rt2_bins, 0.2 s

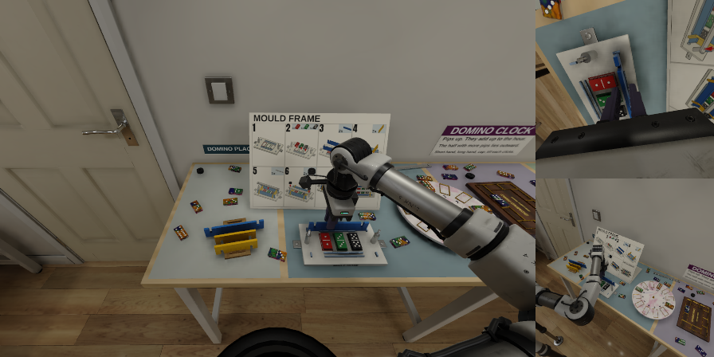R 635 -127 904, 0 0 -100, 99 11 0, 17. Base. Head 6 41. Camera 254 8 1386, 75 8 -66, 10 -99 0

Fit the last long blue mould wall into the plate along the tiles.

0 127 133 152 128 128 128 216 128 128 128 128 128
